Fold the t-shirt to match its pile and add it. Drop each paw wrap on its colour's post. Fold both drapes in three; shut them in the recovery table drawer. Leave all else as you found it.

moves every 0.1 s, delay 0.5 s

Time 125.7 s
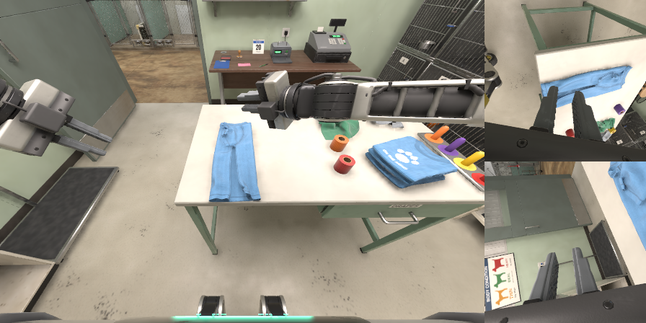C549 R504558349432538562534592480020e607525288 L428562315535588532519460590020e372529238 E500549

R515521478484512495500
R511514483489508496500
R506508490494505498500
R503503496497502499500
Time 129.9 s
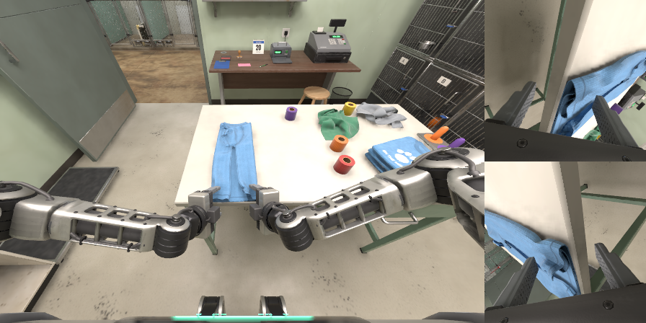C549 R511622315468566568503572431075e594558291 L483622314527567570497428570075e399565279 E500549

hold
hold
R500501498 L500501497
R500501494 L500501494
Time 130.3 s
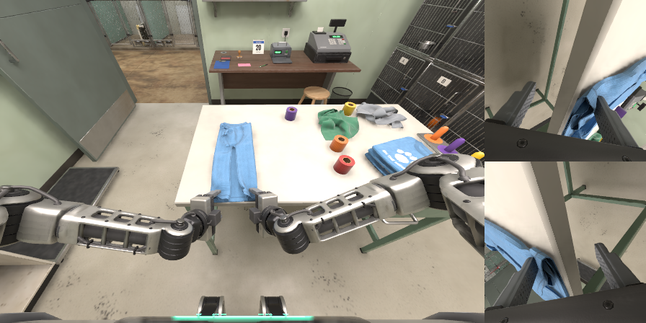C549 R511627315468566568503572431075e593561290 L483627314527567570497428570075e400567278 E500549

R501501490 L500501491
R501500488 L500501489
R501500487 L500501488
R500501488 L500501488
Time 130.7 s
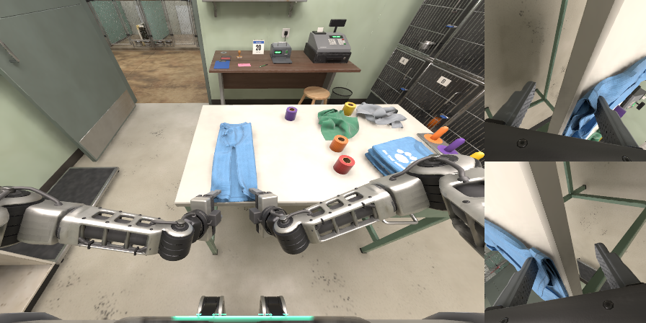C548 R511627315468566568503572431075e593561291 L483627314527566570497428569075e400567278 E500549

R500501490 L500501490
R500501493 L500501493
R500501496 L499501496
hold
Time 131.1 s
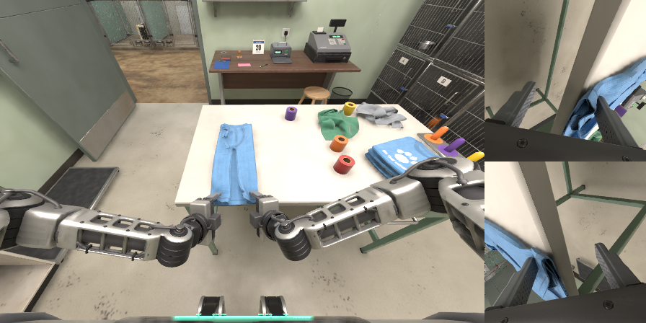C549 R511627312468566568503572431075e593563290 L483627311527566570497428569075e400569277 E500549

hold
hold
R500494505499500500492 L500494504499500500492
R500487509e502488506 L500488509
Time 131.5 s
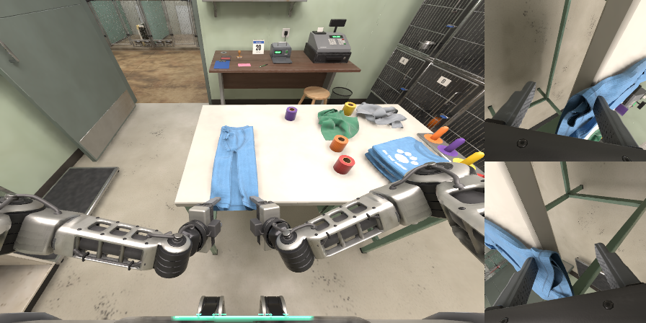C549 R511627307468566568503572431075e593564288 L483627307527566570497428569075e400570276 E500549

R499484511500500500492e502486507 L500485512500500500492
R499485511e502487506 L500485511
R499490507500500500492 L499490506500500500492
hold
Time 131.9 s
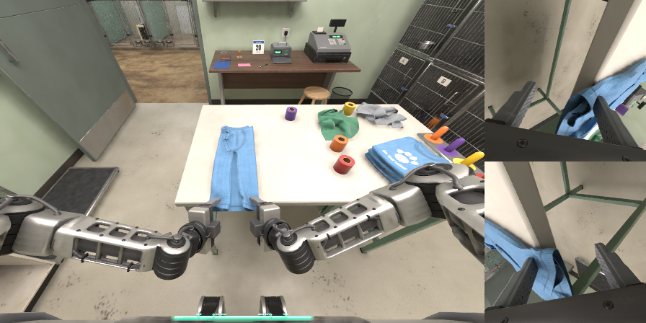C549 R511627307468566568503572431075e593565288 L483627307527566570497428569075e400570276 E500549

R500499500500500501492 L500499501500500500492
R500500500
R500501500500500500492 L500500500500500500492
hold
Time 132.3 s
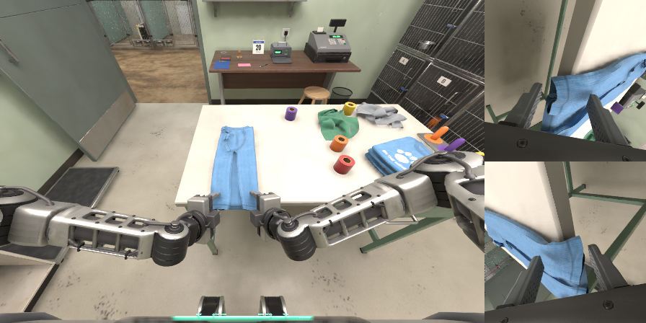C549 R511621312468566568503572431051e594560291 L483621311527567570497428570051e399566278 E500549

R500500500500500500492 L500501500500500500492
hold
R500500500500500500492 L500500500500500500492
hold
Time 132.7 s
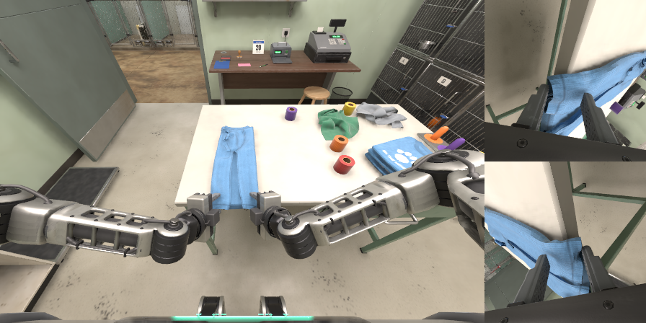C549 R511620312468566568502572431035e594559291 L483621311527567569497428570035e398566278 E500549

R500500500500500500492 L500500500500500500492
hold
R500500500500500500495 L500500500500500500495
hold
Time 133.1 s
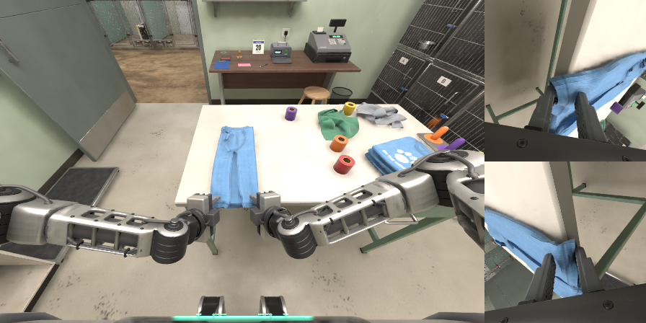C549 R511621312468566568502572431019e594559291 L483621311527567569497428570019e399566278 E500549

R500500501500500500497 L500501500500500500497
hold
R500500502500500500497
hold
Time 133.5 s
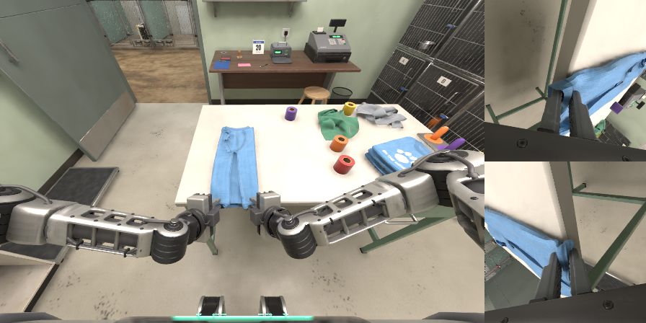C549 R511621312468566567502572431008e594559291 L483621311527567570497428570005e398566278 E500549

hold
hold
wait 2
R501496501497500500500 L500497499496500500500
R501492500493500499500 L500493498492500500500
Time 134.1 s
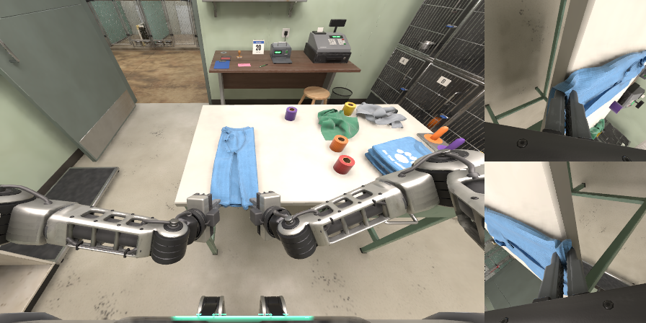C548 R511620311467566567503572430007e594559291 L483620311527566570497428569004e398566278 E500549

R501487497489500499500 L500487497489500500500e498484510
R500482495487500500500 L500482495487500499500e497480510
R500480494486500499500 L500480494486500499500e497479509
R500480494486500499500 L501480493486500500500
R500479493486500499500 L500479493486500500500
R501478492486500499500 L501478492486500499500
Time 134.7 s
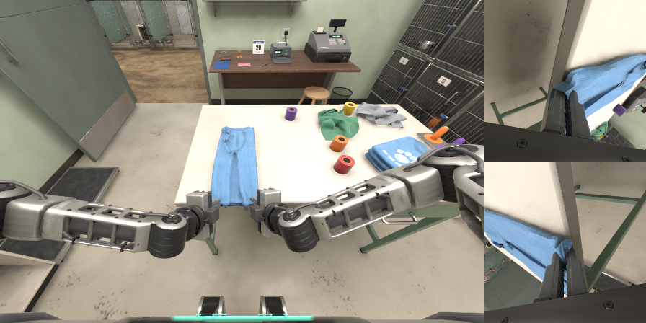C549 R511618311468571562503567426006e595556291 L483618311527571564497434575004e398564279 E500549

R500477490486500500500 L500477491486500499500
R500477490487500500500 L501477490487500500500
R501476490487500499500 L501476489487500500500
R501476490486500499500e502476501 L501476489486500499500
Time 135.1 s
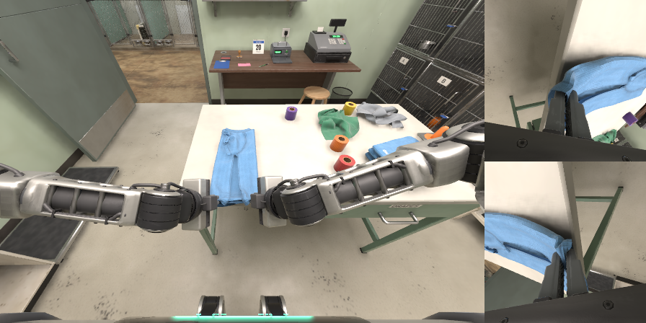C549 R511609309469583547503550414006e597546294 L483609308528583549497450587004e397555283 E500549

R500476490486500499500 L500476490486500499500
R500475490487500499500 L500476490487500500500
R501476490489500499500 L501475491489500500500
R501476491491500500500 L501475491491500499500
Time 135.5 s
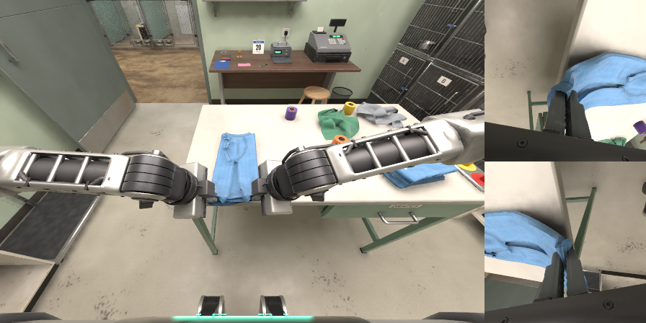C549 R511599305469590530504532405006e599536295 L483599304528591532497468595003e396547285 E500549

R500475492492500500500 L500476491492500499500
R500475492493500500500 L500476492493500500500
R500475493493500499500 L501475493493500500500
R501476494494500500500 L501476494494500500500e502485503
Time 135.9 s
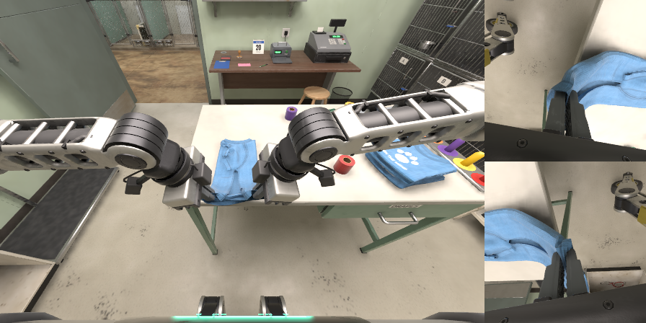C549 R511588301470595512504513401006e599527294 L483588300529595514496487599003e396540287 E500549

R500481495495500500500 L500481495495500500500
R500487496496500500500 L500487496496500500500
L500493498
R500498500 L500498500
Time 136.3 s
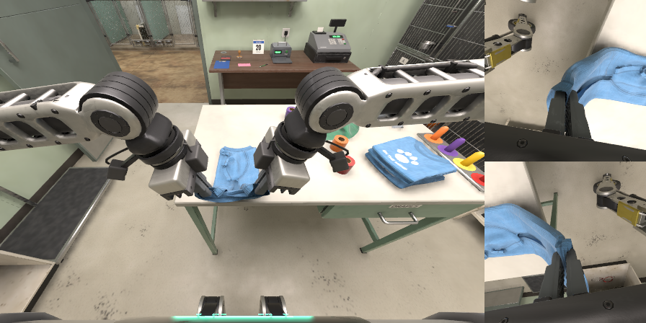C549 R512577297470595501504502400006e600522293 L484577296529596503496498600003e396535288 E500549

hold
hold
hold
hold
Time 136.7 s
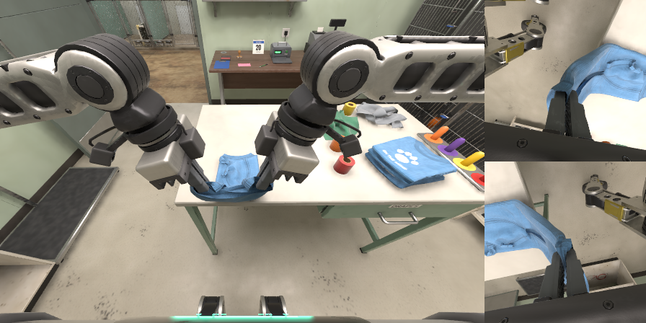C549 R512569295470595495504495400006e600519293 L484570294529595496496505600003e397530289 E500549

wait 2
R500500501 L500500501
R501501507499500500500 L500500507499500500500
R501501515498500500500e497499501 L499501515497500500500
R501502523496500499500 L499502522496500500500
R501503528496500499500 L500504527496500500500
R501504529496500500500 L500505529496500500500
R502505529496500500500 L499505530496500500500
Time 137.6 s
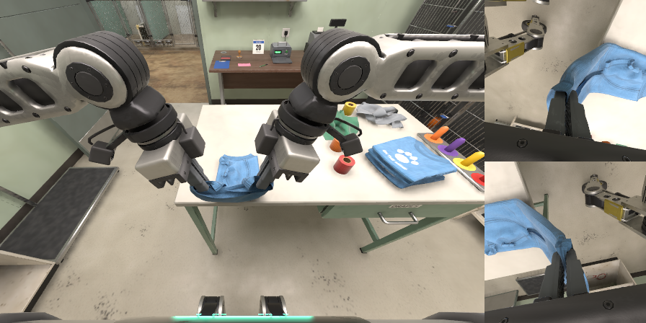C549 R512569295470595495504495400006e600519293 L484569294529596497496505600003e397529289 E500549

R501506529496500500500 L499506529496500499500
R501507529497500500500 L499507529497499500500
R501508529497500500500 L500508529498499500500
R502510529 L501510529498500500500
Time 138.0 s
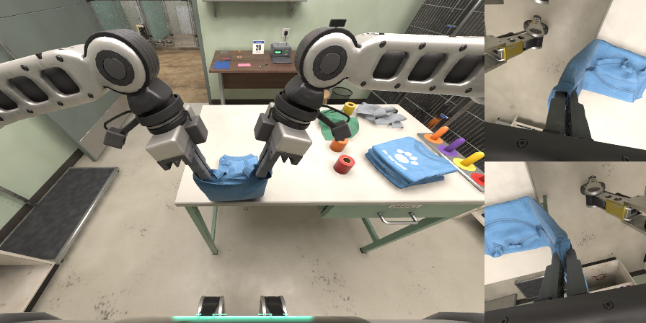C549 R512570304471595490504491401006e598520294 L484570303530595492496510599003e399531291 E500549

R502512528498500500500e487504507 L500512528497500500500
R502513528498500499500 L500513528e513503508
R500514527498501500500 L500514527498500500500e514503508
R500515526498501500500 L499515526498500500500e515505508
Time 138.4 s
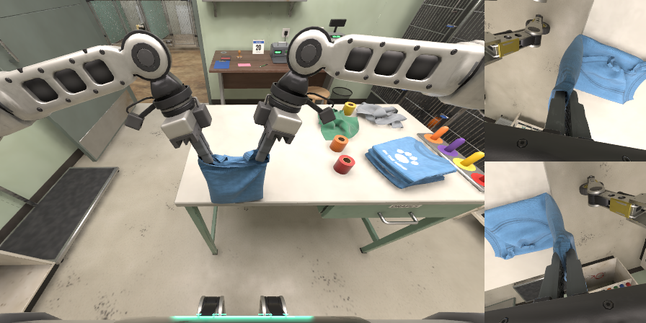C549 R513573317471594484504485401006e595523297 L484573316530594486496516599003e403533294 E500549

R500517526 L499517525e514506507
R499518525 L499518525
R499519524 L498520524
R499520523500500500500 L498521523
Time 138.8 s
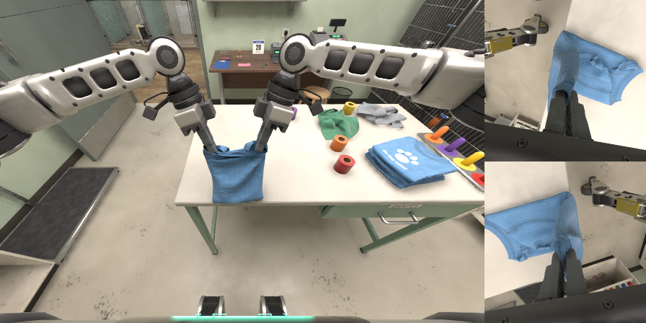C549 R513578330471594480504481402006e589526300 L484578328530594482496520598003e408535297 E500549

R499523522 L499522522
R499524521 L499524520
R499524519502500500500 L499525518
R499525517503500500500 L499525517
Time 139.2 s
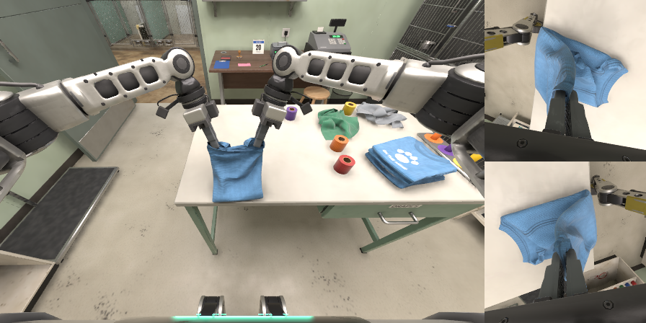C549 R513585341471593479504479402006e582530303 L484585340530593480496522598003e415538301 E500549

R500527515504500500500 L499526515501500500500
R500527513504500500500 L500527513502500500500
R500522509503500500500 L500522509
R500515506503500499500 L499515506
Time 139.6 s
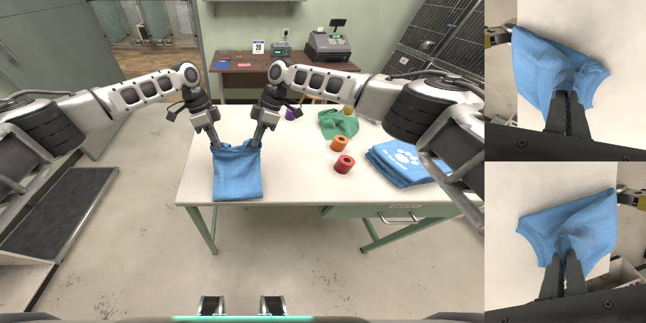C549 R513595351471593478504478402006e572536305 L483595349530593480496522597003e422542303 E500549

R500507503 L499508503
hold
R500500500 L500500500
R500500500
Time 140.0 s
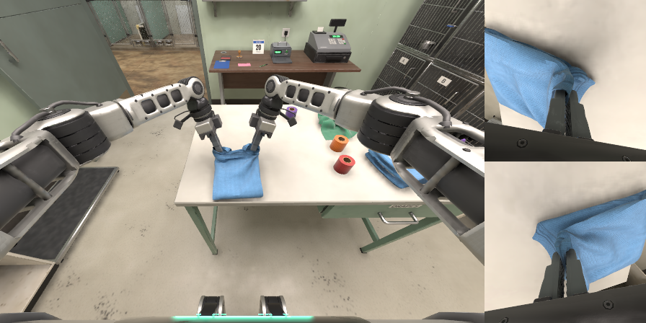C549 R513606357471594483504483402006e565542306 L483607356531593481497521598003e430547304 E500549

R500500500500500500517 L500499500500500501518
hold
L500500500500500500500
hold
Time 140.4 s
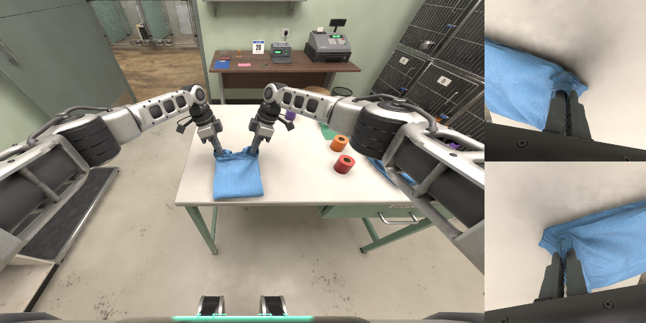C549 R513610359471595485504486401006e564544306 L483611357531594482496520598003e433549304 E500549

hold
hold
hold
hold
hold
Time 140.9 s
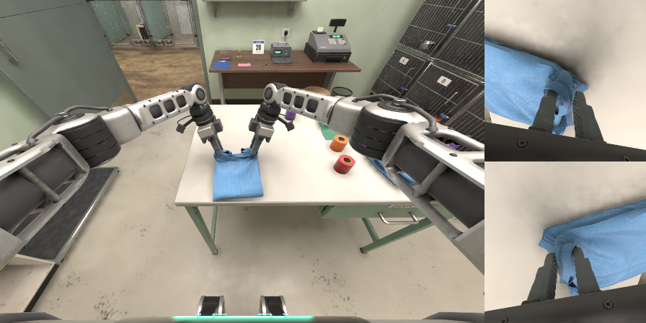C549 R513610359471595485504486401023e564544306 L483611357530594482496520598021e433548304 E500549

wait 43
R501494503501500501500 L499494503501500500500
R503487506503500501500e505489501 L497487506503500500500e493490501
R506481506504500500500 L494480505505500500500
R508478504505500500500 L491478503506500500500
R511478502506500500500 L489478501507500500500
R514479499507500500500 L488480497508500501500
R516480494507500501500 L486481493509500501500
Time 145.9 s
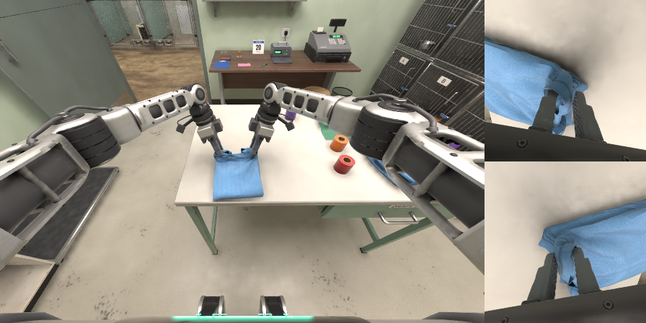C549 R513609359471595486504486401023e564544306 L483610358530594483496519598021e433548304 E500549

R517482491507500501500 L484481490509500500500
R519483487507500500500 L482483485508500500500
R520485484506500500500 L482485482507500500500
R518489485505500500500 L485489484506500500500
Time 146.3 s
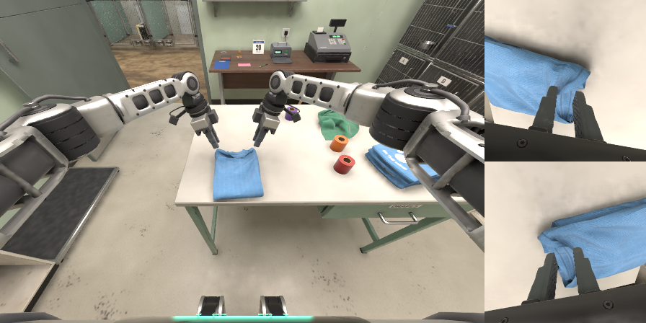C549 R516601361471595493504494400023e572538305 L479601359530595491496511599021e424543303 E500549

R513494489503500500500 L489493488504500500500
R506498494501500500500e510495495 L494497494502500500500
hold
R500500500
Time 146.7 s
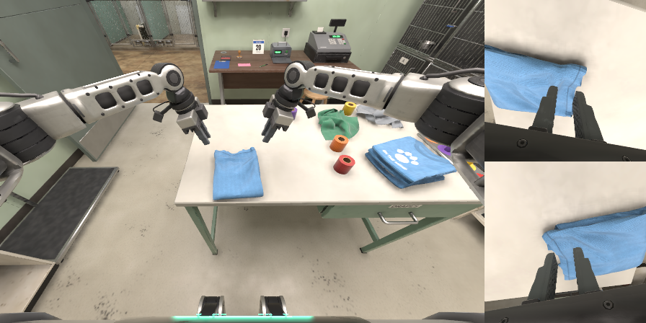C549 R524593357470595504504505400023e587533301 L472593355529596504496497600021e410540297 E500549

hold
R500500498501500500540 L501500498500501500540
R498501487503500500540 L503501488503501500540e492496494
R497501475506500500540 L505502475506500501540
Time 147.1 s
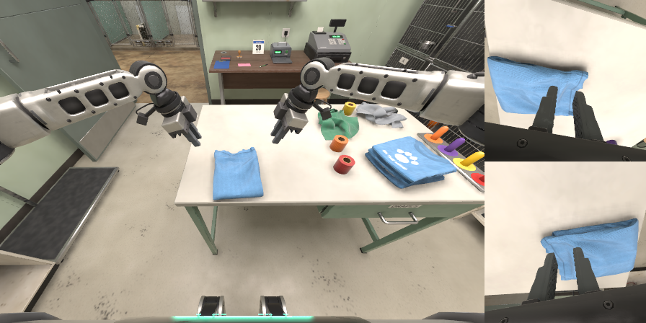C549 R529589352470595509504511401023e596530296 L467589350529595511496490599021e401539292 E500549

R495503463509500501529 L507503464510499501528
R493506456512500501500 L510505457512500500500
R491509456512500500500 L511508457512500500500
R490510459512500500500 L512511461512500501500
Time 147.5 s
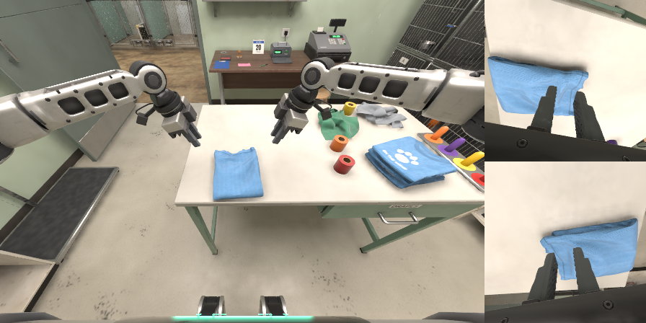C549 R529589352470595509504511401030e597530296 L467589350529595511496490599038e401539292 E500549

R490513465512500501500 L512513466512500501500
R490514470513500501500 L512514471512501500500
R489515478513500501500 L511515478513501500500
R488516485513500501500e492517505 L511516484513500501500
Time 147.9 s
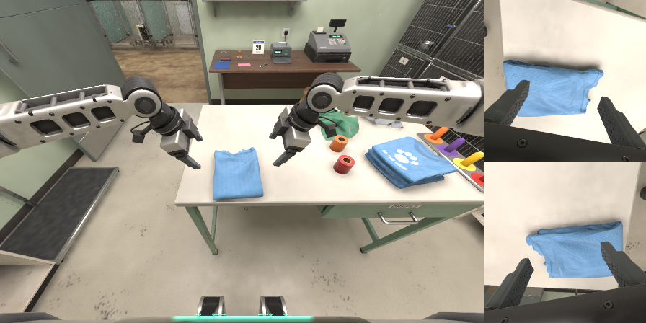C549 R527591338470593522503524403090e606530290 L470591335528593524496476597090e393539285 E500549

R488519491513500500500e489521507 L512519490513500501500
R488522495513500500500e487530505 L513523494513500500500
R487527497514500501500e486536502 L513528496514500500500
R487531498514500501500 L512530497514500501500
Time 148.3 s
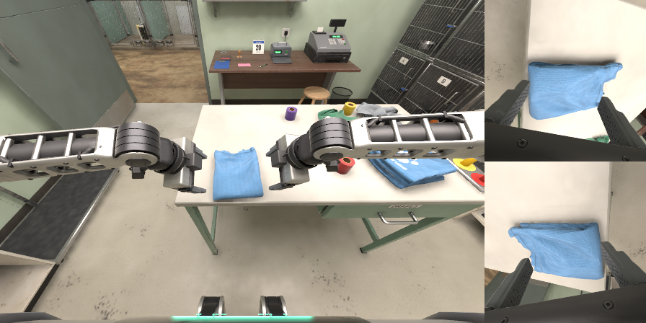C549 R523596322469587539503542409090e609534286 L475596320528587541497459591090e390544280 E500549

R489526498511499501500 L510525498511500501500
R492518499508499500500 L507518499508500500500e510516499
R496509500504500500500 L504510500
L501503500
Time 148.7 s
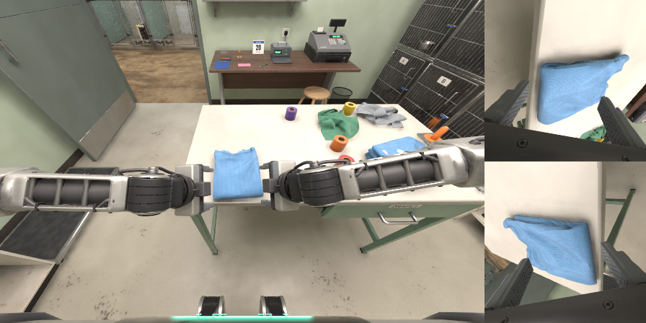C549 R518604317469577555503559419090e605544288 L480605315527578557497442581090e394554280 E500549

R500500501
hold
L500500501
R500503500 L500503501
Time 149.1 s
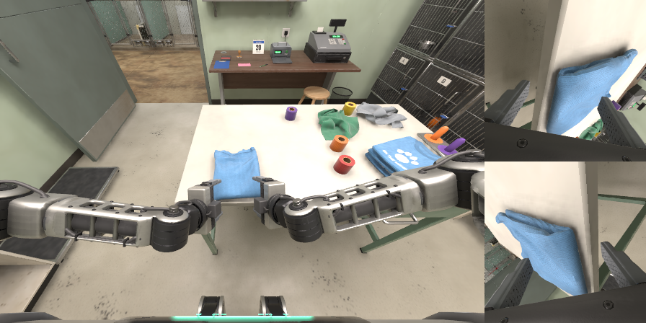C549 R513615316468567567503571430090e599558288 L485616314527567569497429570090e399565279 E500549

R500506501 L500506501
R500510501 L500510500
R500512501 L500512501
R500513500 L500513501
R500513500 L500513501
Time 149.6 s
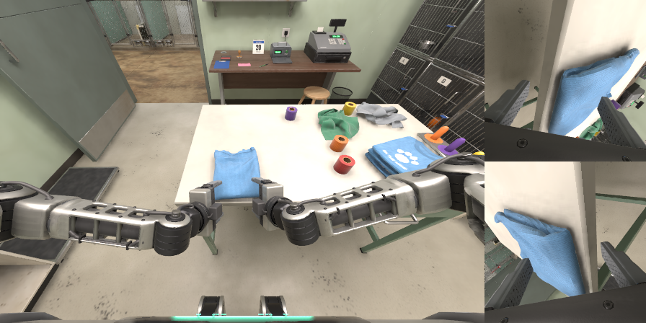C549 R512616316468566567502572430090e599558288 L485616314527567569497429570090e400565279 E500549

R500513501 L500513500
R500513501 L499513500
R500510501 L500510501
R500507501 L500507501
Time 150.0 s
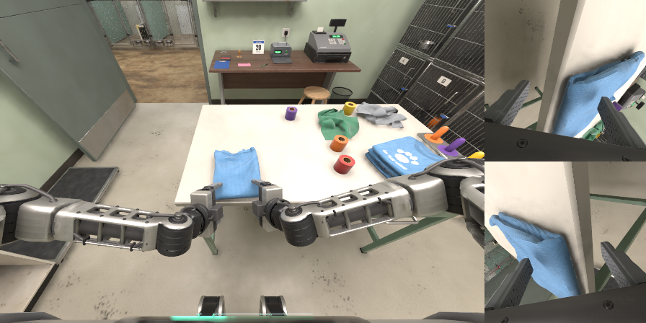C549 R512620316468566567502572430090e598560287 L485620314527567569497429570090e400567278 E500549

R500504500 L500504500
Re498498502
hold
hold
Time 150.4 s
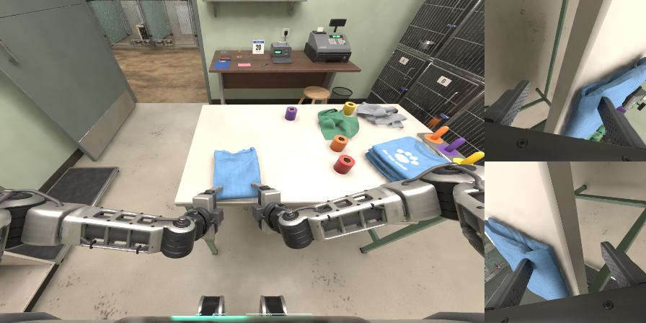C549 R512626317468566567502572430090e597563286 L485626314527567569497428570090e401569277 E500549

R500501497 L500501497
R501501494 L500501494
R501501491 L500501491
R501501489 L500501489
